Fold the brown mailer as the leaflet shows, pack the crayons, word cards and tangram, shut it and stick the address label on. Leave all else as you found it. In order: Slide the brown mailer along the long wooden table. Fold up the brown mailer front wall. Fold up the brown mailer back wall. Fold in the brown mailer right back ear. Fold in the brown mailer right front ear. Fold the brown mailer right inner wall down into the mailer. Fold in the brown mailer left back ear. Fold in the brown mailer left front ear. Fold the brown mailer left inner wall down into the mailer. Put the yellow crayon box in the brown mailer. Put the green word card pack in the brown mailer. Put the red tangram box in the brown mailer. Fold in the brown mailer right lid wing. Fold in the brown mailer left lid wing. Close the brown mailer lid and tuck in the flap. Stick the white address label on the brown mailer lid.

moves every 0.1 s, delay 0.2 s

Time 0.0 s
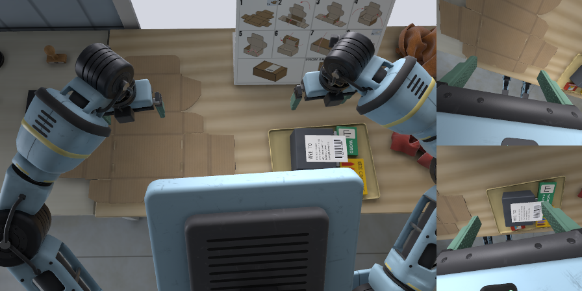C575 R559703332500600500599500514110e615663281 L453687316500600500599500513110e413655255

hold
B500501500
B498504499
B496508498
B495513497
B493517496
B491520495
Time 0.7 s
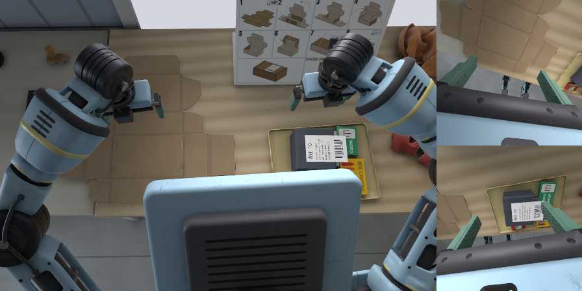C575 R557703330500600500599500514110e613663279 L451687315500600500599500512110e410655254

B490523494
B489527493
B487530492
B486532492
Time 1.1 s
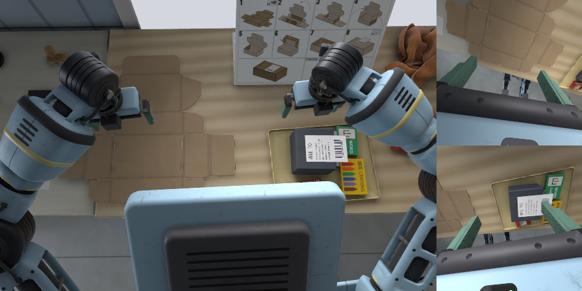C575 R551703324500600500599500512110e605663271 L445687311500600500599500511110e402654250

B485534492
B485536491
B485538490
B484538491
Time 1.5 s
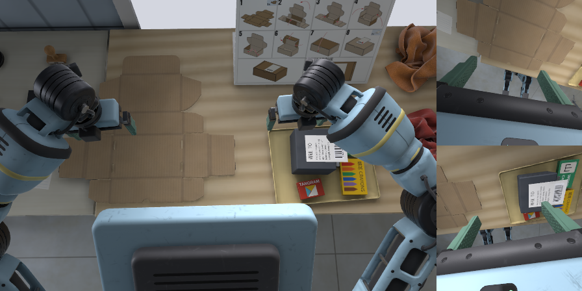C575 R541703316500600500600500510110e593663261 L434687305500600500600500508110e390655245

B484538491
B484538490
B484538490
B484537491
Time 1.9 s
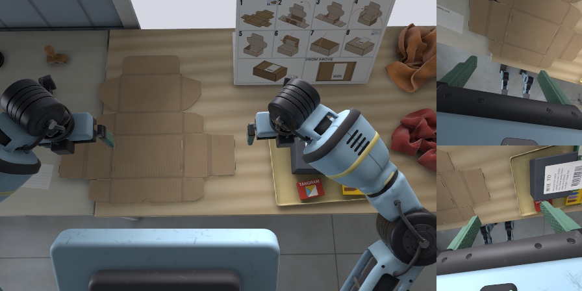C575 R529703306500600500600500507110e580663250 L422687298500600500600500505110e376655240

B485535492
B486532492
B487531492
B488529493
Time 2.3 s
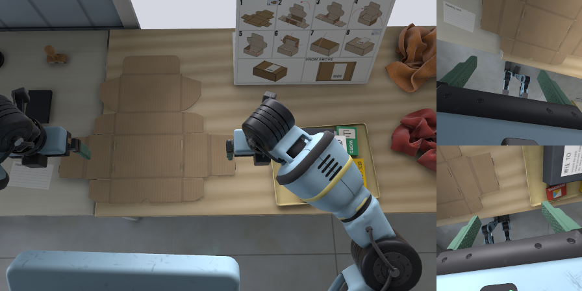C575 R517703297500600500600500504110e567663240 L410687292500600500600500503110e363655235

B490525494
B491521495
B492518495
B494514496
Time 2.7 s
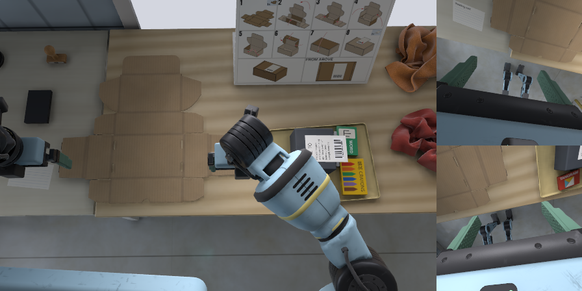C575 R508703290501600500600499502110e558663233 L401687288500600500600500501110e354655232

B496510497
B497506499
hold
hold
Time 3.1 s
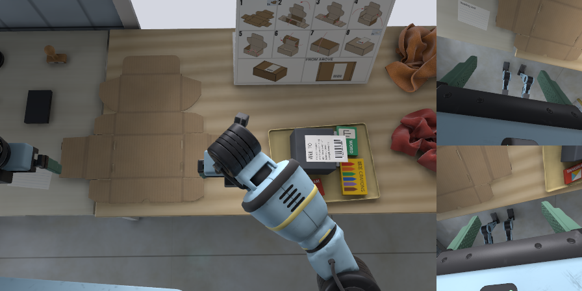C575 R505703287500600500600500501110e554663229 L397687286500600500600500499110e350655230

hold
hold
hold
hold
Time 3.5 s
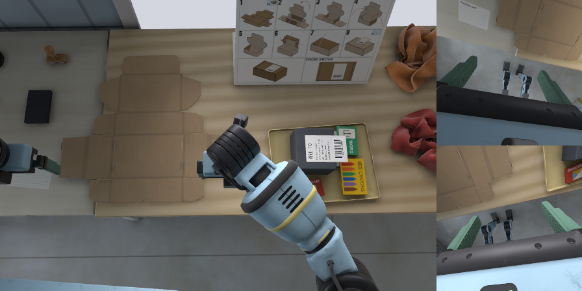C575 R505703287500600500600500501110e554663229 L398687286500600500600500500110e350655230

hold
R500499500 L500499500
R500493500e501509506 L500494499e499508507
R500484499e501514510 L501485499e499512512
R501478500e499509510 L500478500e502507512
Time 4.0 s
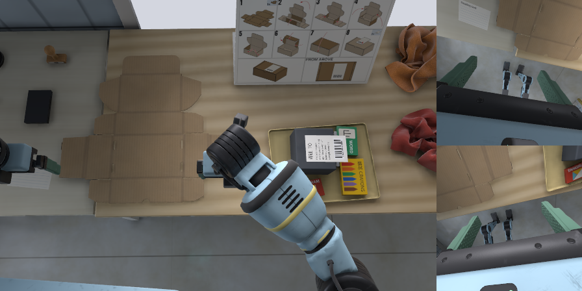C575 R504702287500600500600500501110e554665230 L397686286500600500600500499110e350656231

R501476500e496502508 L500475500e505499509
R500476500e494498507 L500476500e505490504
R500481500e495497505 L500482500e503484500
R500489501e496499504 L500489500e501486499
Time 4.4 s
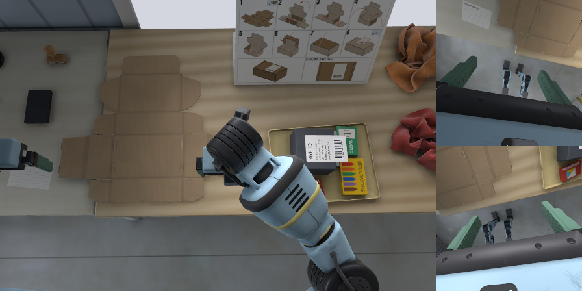C575 R505691287500600500600500501110e552666234 L397675286500600500600500500110e351655235

R500498501e498503503 L500497501
hold
hold
hold
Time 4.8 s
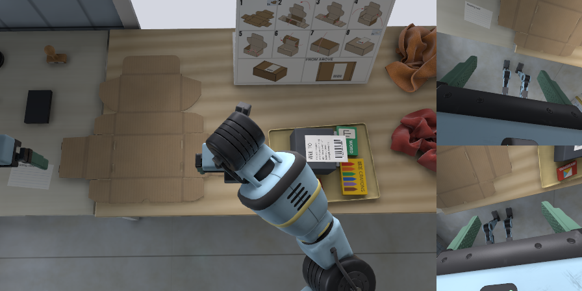C575 R505689287500600500600500501110e551667235 L397673286500600500600500500110e351652235

hold
hold
L501501500
L504502500499499498500
L507503500499497497500
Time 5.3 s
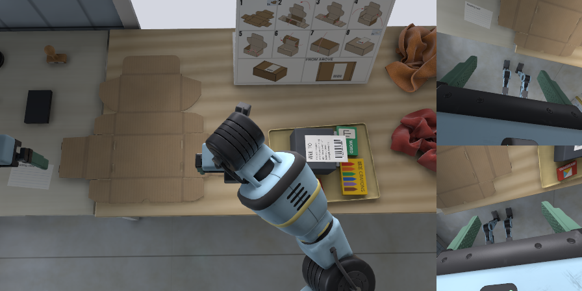C575 R505689287500600500600500501110e551667235 L397672286500600500600500500110e351652235

L510505500499496495500
L513506500498495494500
L516507500498493493500e501504502
L520508500497492491500e501504502
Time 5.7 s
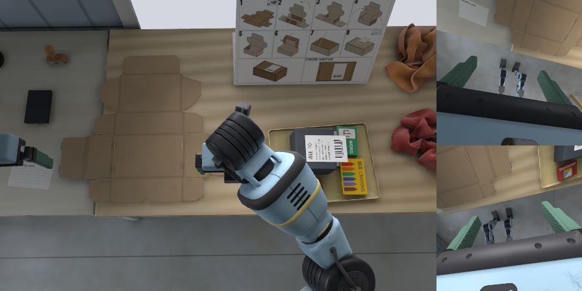C575 R505689287500600500600500501110e551666235 L401674286505600499600495504110e352654236

L522508499496491490500e501503502
L525509498495489489500e500505502
L528509497493487488500e500509503
L530508496491486487500e500510503
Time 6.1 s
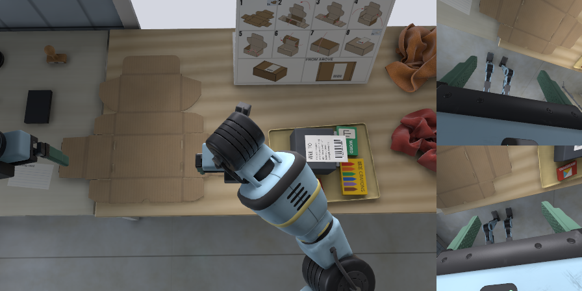C575 R505688287500600500600500501110e551667235 L410678286519598495597482517110e352655237

L532506495490485486500e500509503
L534505495487483485500e500510503
L535503495484481484500e501511504
L536501494482480484500e500513504
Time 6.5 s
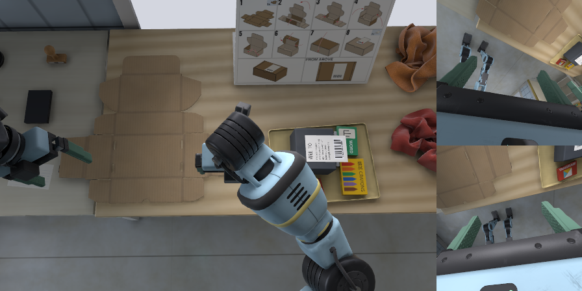C575 R505689287500600500600500501110e551667235 L423681284539591488586468541110e352660238

L536499494480480485500e501512504
L536496494476479484500e501512504
L535494496472478484500e501514504
L533491498469478485500
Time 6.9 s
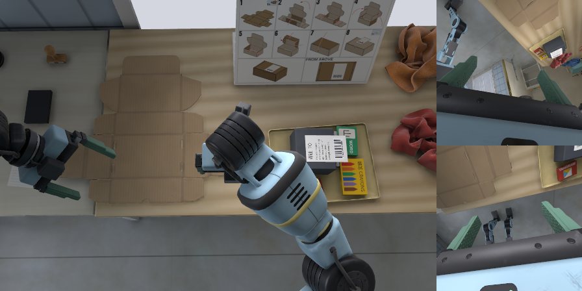C575 R504688287500600500600500501110e551667235 L439681281564574480560468573110e353665240

L531489500466478485500
L529488503463478486500e499516502
L526487506460479486500e500514502
L523487510457480487500
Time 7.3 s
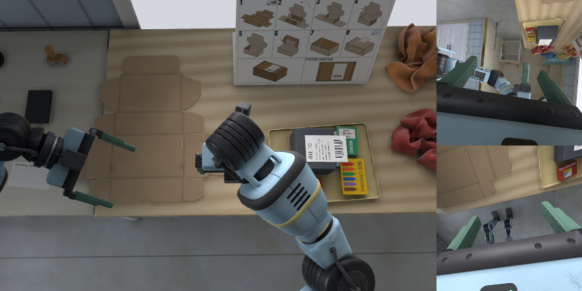C575 R505688287500600500600500501110e551667235 L453677281586546475527501596110e354672241

L520487514454480487500
R500501500 L517489519452481487500
L512490525450482486500
L508492530449483486500
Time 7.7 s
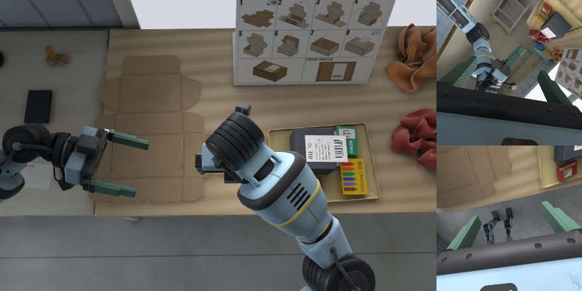C575 R505689287500600500600500501110e551667235 L463671286598514484505560580110e354679242

L505494535448484485500e501510500
L501497539447484484500
L496502543446484484500
L492507545447484483500
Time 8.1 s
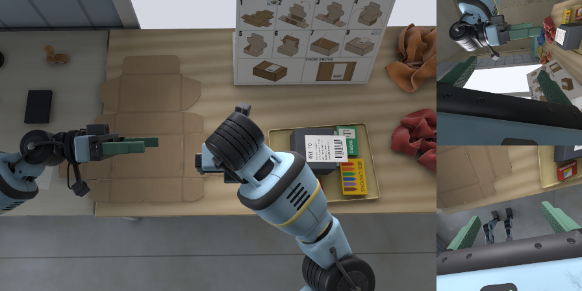C575 R505689287500600500600500501110e551667235 L466668299599489509510598517110e355684243

L489513544448484482500
L487520543448484481500
L485527539449485481500
L484534534450485481500
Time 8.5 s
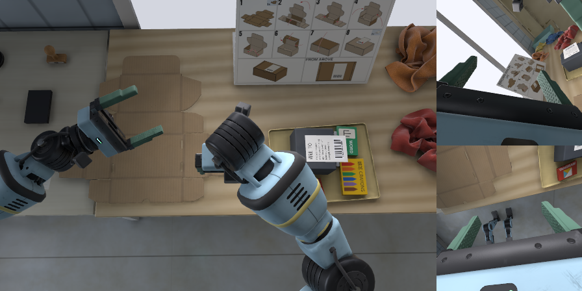C575 R504688287500600500600500501110e551667235 L463672318589485543538576447110e357686244

L484538528452484481500
L484540521454484482500e504506501
L485543515456484483500e504503501
L486544510459483484500e504503501
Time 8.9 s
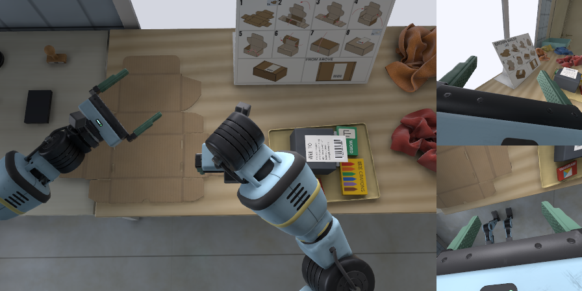C575 R504689287500600500600500501110e551667235 L456687333574503567566509426110e359689244

L487545504461483485500e503503501
L488542499463484486500e503502501
L490540494466484488500e504503501
L491538491469484489500e502502500
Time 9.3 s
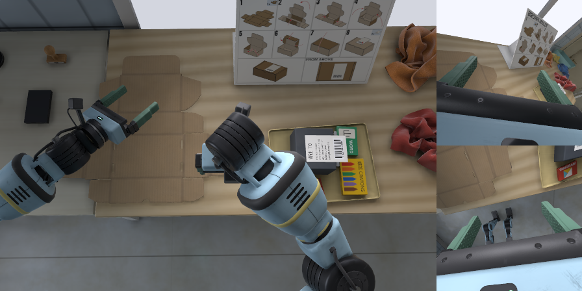C575 R505689287500600500600500501110e551667235 L450706336561531573576453456110e360690244

L492535488471485491500e503501501
L492532487473486492500e503502501
L494528486475487493500e502501500
L495525485478488495500e502502500
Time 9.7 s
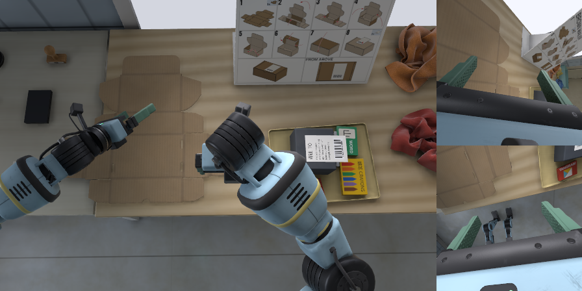C575 R504689287500600500600500501110e551667235 L446722332552555565572430501110e361691244

L496520486481490496500e502502500
L497517487484491496500e501500500
L497513489487493497500
L498510490490494498500
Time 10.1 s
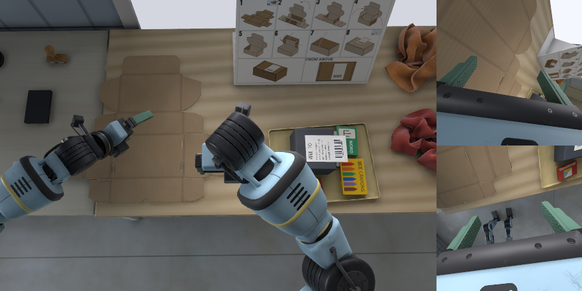C575 R505688287500600500600500501110e551667235 L444732326547570554563431535110e362692244

L499508493492495499500
L499505495495497500500
hold
L500501499499500500500
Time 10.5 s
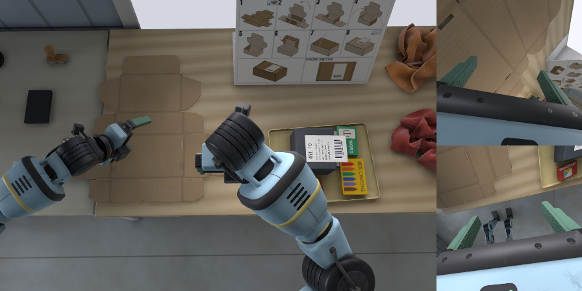C575 R504689287500600500600500501110e551667235 L443736322545576547557435550110e362692245

L500500500
hold
hold
hold
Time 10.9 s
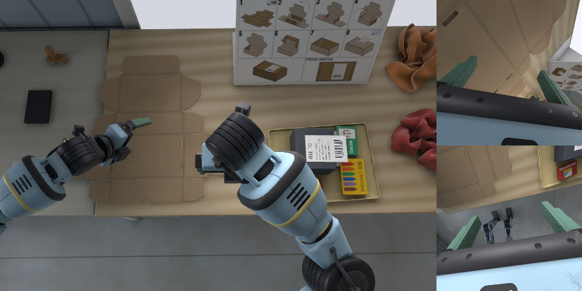C575 R504689287500600500600500501110e551667235 L443737322545577546557436551110e362693245

R498501500500501501500
R495502500500501502500
R493503501500502504500e500499500
R489504501499503506500e501498499
R486505501499504507500e500501500
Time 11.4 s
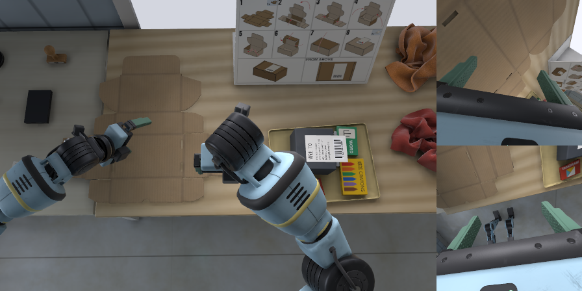C575 R503689287497600500600503500110e551667235 L443737322545577546557436551110e362693245

R482505501499505509500e500503501
R478507501498507511500e501504500
R475505501497508513500e501504500
R473506500496509515500e501506501
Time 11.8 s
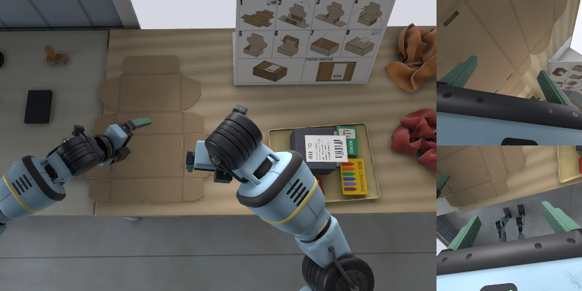C575 R495692288484599498598516491110e551667235 L443736322545577546557436551110e362692245

R470503500495511517500e502505500
R468504500493513517500e501504500
R466500501491514519500e501504500
R465497501489515520500e501508501
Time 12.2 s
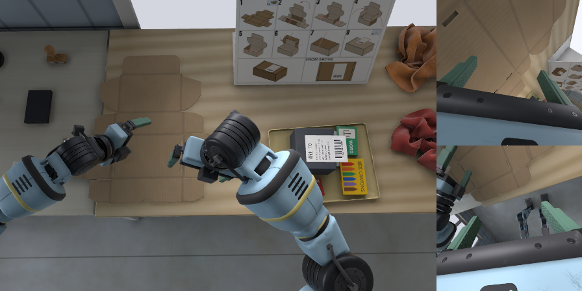C575 R482694287460592495589537473110e552670235 L443737322545577546557436551110e362693245

R465493502487517521500e502508501
R464492503484519522500e502507500
R466490505482521523500e503507500
R468485508479522524500e503507499
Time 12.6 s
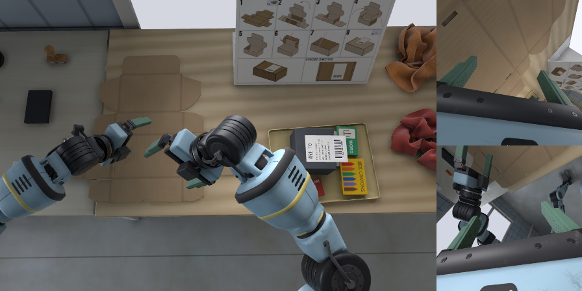C575 R467692288433574492564552444110e552672236 L443737322545577546557436551110e362693245

R473483512476522524500e501509501
R477481517474523525500e501509501
R482484522471524524500e502510500
R487481526468525525500e502508500
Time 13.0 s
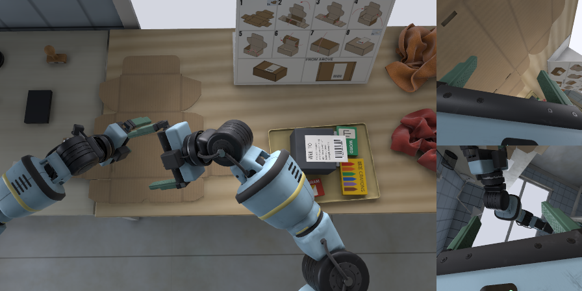C575 R454685293410543498522541411110e553676236 L443737322544577546557436552110e362693245

R493487531465526526500e503510499
R501491536465525525500e503510498
R507495540464525525500e501509500
R513505542461526526500e503510498
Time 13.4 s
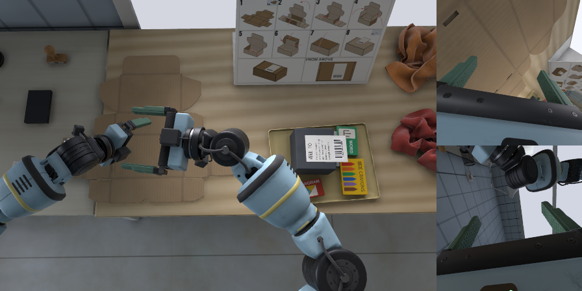C575 R451678306403512520478490403110e553679236 L443736322545577546557436551110e362692244

R520512544460527527500e503510498
R525518543461527526500
R527529541460526526500
R526535536460526527500
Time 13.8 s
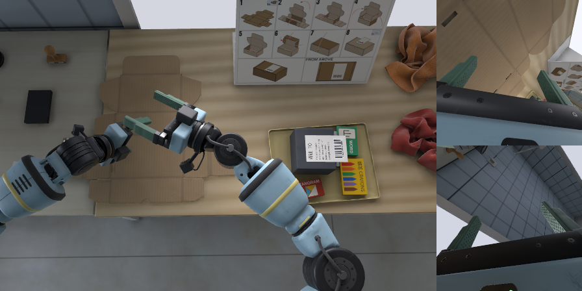C575 R458683325416500554462429441110e554683235 L443737322545577546557436551110e362692244

R521542531459526527500
R514545523460525527500
R506548516461525528500
R499550508461525528500e482508510
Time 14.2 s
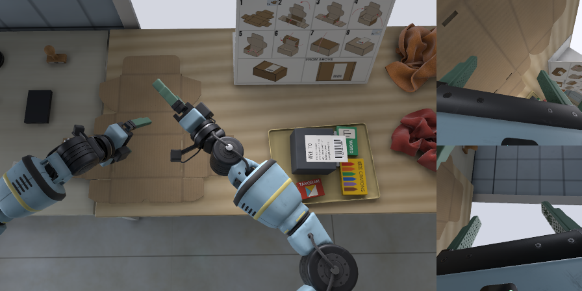C575 R467700339441513579488401507110e551687237 L443737322545577546557436551110e362692244

R496550501462526526500e480505510
R496544496465526524500e480505509
R498541493468527522500e481503508
R503535492470528520500e483502507
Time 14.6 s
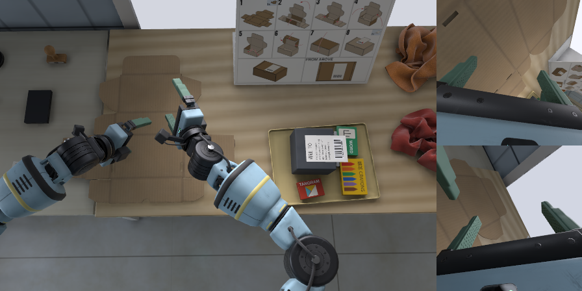C575 R466721340462541583537425554110e543691241 L443736322545577546557436551110e362692245

R508527491473528518500e486502505
R511520490476528517500e488502504
R514516489479528515500e491501503
R515513489481527513500e492501503 L500501500
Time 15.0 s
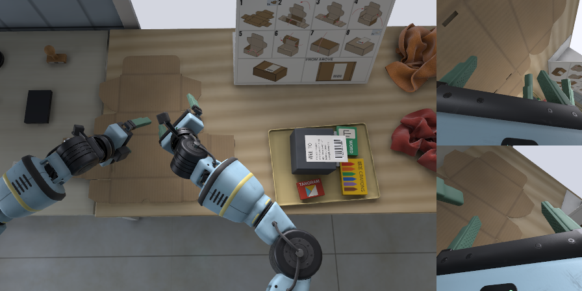C575 R469734336480566572577464553110e537692243 L443736322545577546557436551110e362692245

R514509489482526512500e492500503
R513506489484524510500e494498502
R511504488486521508500
R510503488488519507500
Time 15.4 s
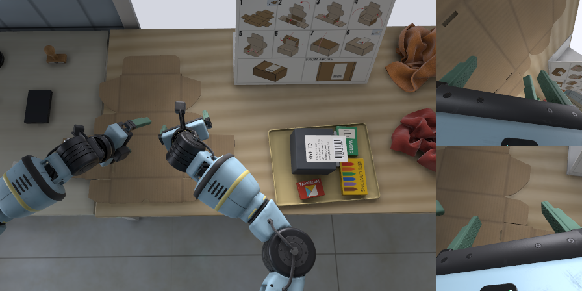C575 R475738331493582557597491525110e534692244 L443737322545577546557436551110e362692245

R508503489489517506500
R506502490491514505500
R504501491492511504500
R503501492494509503500
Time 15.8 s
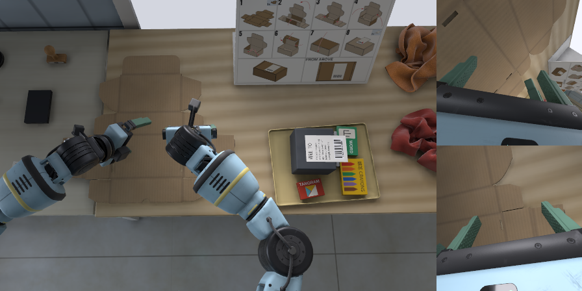C575 R479739326498590544600502500110e533692245 L443737322545577546557436551110e362692245

R502501494496506502500
R501501496497504501500
R501500499
hold
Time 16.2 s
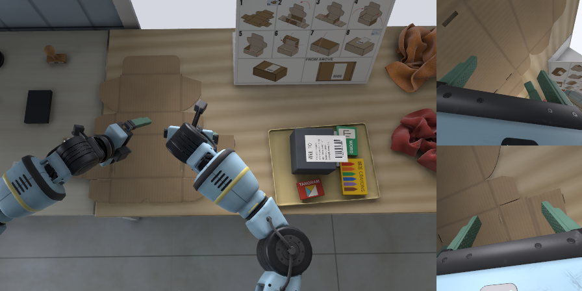C575 R480740323499593538599505489110e532692245 L443737322545577546557436551110e362692245

hold
R500501500 L500501500
R500505501 L500505500
R500509501500500500466 L500510501500500500466
R500512501 L500512501
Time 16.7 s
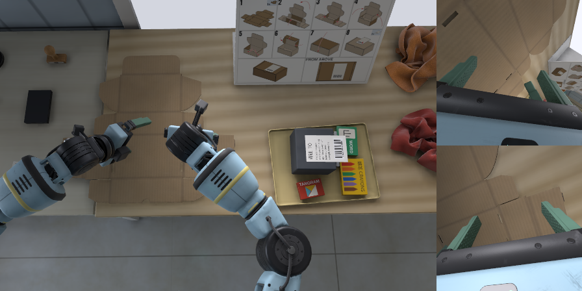C575 R480740323500593538599505489110e532692245 L443737322545577546557436551110e362693245

R501512501500500500460 L500512501500500500460
R501513501500500500460 L500513501500500500460
R500512501500500500460 L500513501500500500460
R500513501500500500460 L500513501500500500460
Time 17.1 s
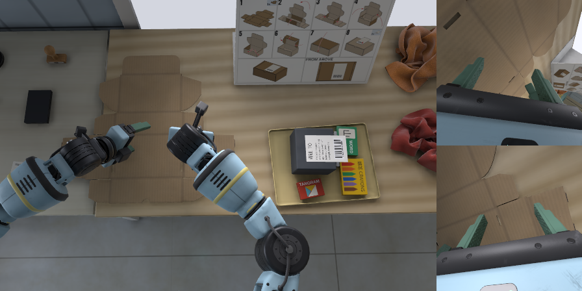C575 R480745324500593538599505489071e531695245 L443742322545577546557436551073e363696244

R500513501500500500460 L500514501500500500460
R500514500 L500514500500500500473
R500514500500500500479 L500514500500500500478e501504499
R500515500 L500515500e502505499
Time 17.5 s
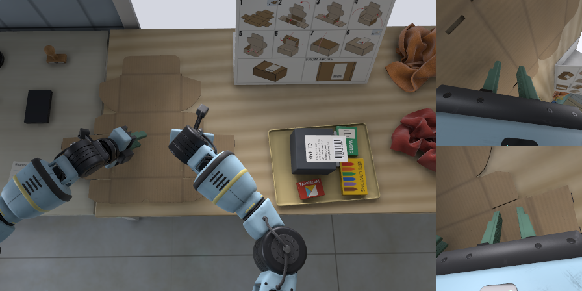C575 R480750324500593537599505489014e531698244 L443748323545577546557436551015e364699244

R500516500 L500516500e503508499
R499514499 L500514498e500507498
R497512495 L497513494500500500500e495505498
R489512481e507504497 L489514480
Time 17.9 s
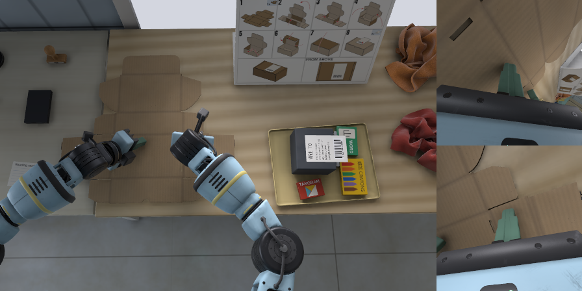C575 R480756324500593538599505489000e530700244 L443753323545576547557435551000e365701244

R480513465e511504496 L481514465
R475513457 L476514458
R475513457 L476514458
R476513460 L477514459
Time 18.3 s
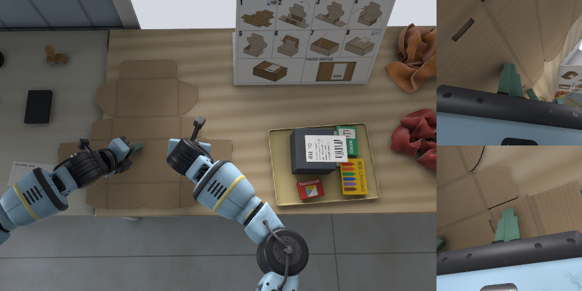C575 R476756316500592540599505488000e534700243 L439753314546574549556433549000e352701240

R477513460 L477514460
R476513459e499507499 L477514459e470500481
R477514459 L477514460
R480514465 L481514466
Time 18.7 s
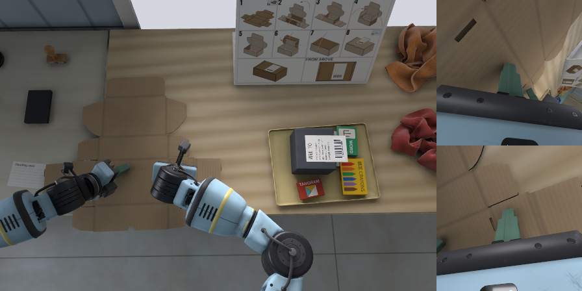C575 R467756300500591540599505488000e535702242 L430753299546574549556433549000e338702232

R484514472 L485514473
R490514482 L491514483
L495513491
hold
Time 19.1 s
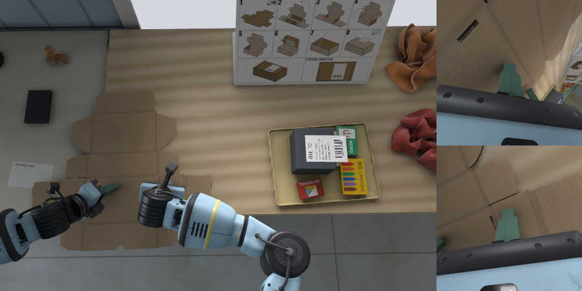C575 R461756289500591541599505488000e534703242 L424753287546574549556433549000e330702226

R497513495
R497511495 L497510496497500502510
R499502497498500500500 L498496497497500502509
R500492500500500500530 L498482497496500501521e497485502
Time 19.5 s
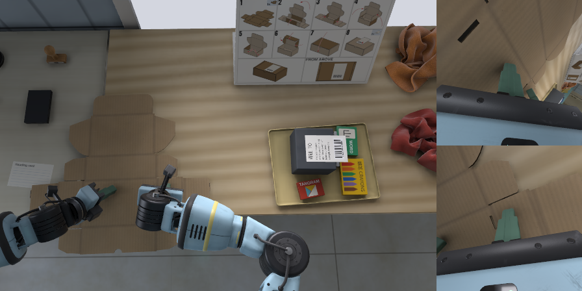C575 R460756288500592540599505488000e534703242 L424753287546575548556433549000e330702226

R501488503 L494479492495499498500e492484497
R499489501500499500540 L492482484493498494522
R492495499497497499540 L489491472486496487500
R484499499495495499540 L488498464479494480510
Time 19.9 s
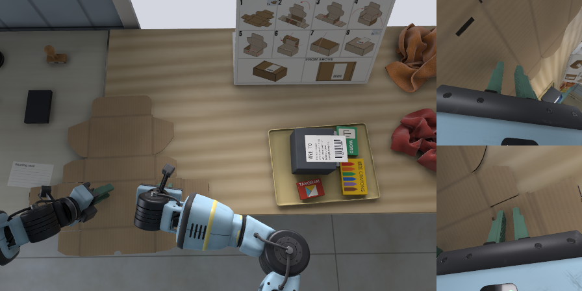C575 R460752288500592540599505489029e534701243 L421746283548576544553435555031e327697224

R478501499494494499536e481496506 L488500460476493477500
R476502498493493498540e476494507 L489500460477493478510
R477503498493493498500 L489499462479493479500
R480503498495494498523 L489500464479494480510
